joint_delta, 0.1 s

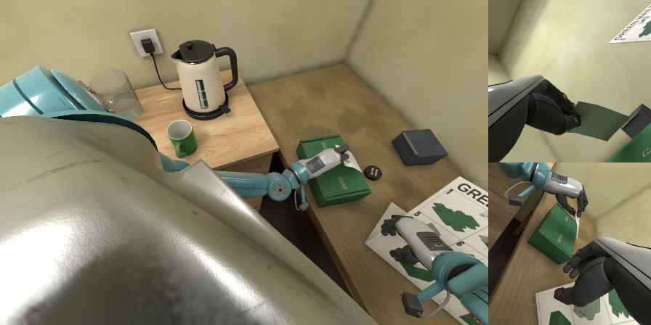R joints 54 56 -82 133 26 -61 41, 372 -147 176, 12 -10 -99, 74 67 2, 30, tips 15 24 125, 21 69 125, 4 70 125. L joints 11 19 -47 88 67 34 -58, 507 58 171, 89 -20 -40, -35 24 -91, 0, tips 16 -40 124, 22 -51 126, 5 -52 125. Torso joints 417. Base. Head 45 60. Camera 83 47 657, 36 36 -86, 71 -71 0

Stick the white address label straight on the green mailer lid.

R520425500432511488474499t500500500i500500501m500500500 L506502485473483521529500t503488496i498510496m500505497 B500500500
